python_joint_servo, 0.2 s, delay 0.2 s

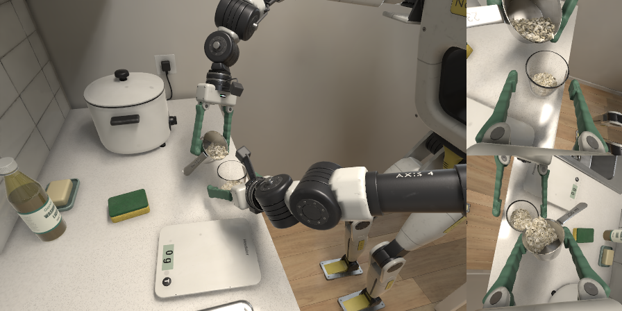R joints 115 14 -115 62 -40 20 -145, 739 -61 1046, 23 45 -86, 86 32 39, 76. L joints 99 19 -114 63 -12 28 71, 688 0 963, 14 -79 -60, -98 -18 0, 116. Torso joints 530. Camera 814 473 1471, -19 -75 -64, -97 23 2
right.servo_j([2.008, 0.246, -2.000, 1.089, -0.704, 0.352, -2.536])
right.gripper.move(0.076)
left.servo_j([1.721, 0.333, -1.982, 1.099, -0.213, 0.482, 1.241])
left.gripper.move(0.116)
torso.move(0.530)

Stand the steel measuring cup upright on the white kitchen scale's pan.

right.servo_j([1.918, 0.172, -1.986, 0.744, -0.694, 0.698, -2.536])
right.gripper.move(0.055)
left.servo_j([1.816, 0.536, -2.011, 1.319, -0.228, 0.485, 1.225])
